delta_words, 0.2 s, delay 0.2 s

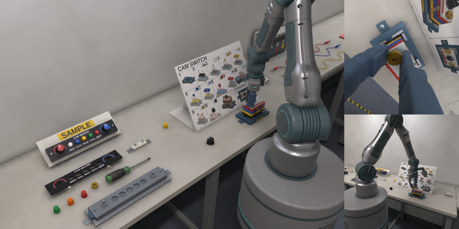R 353 864 1284, 2 99 12, 11 -13 99, 24. Base. Camera 956, 0 59 81, 100 0 0

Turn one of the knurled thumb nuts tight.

R right 8 near 4 cw 43 close 6 B500500500
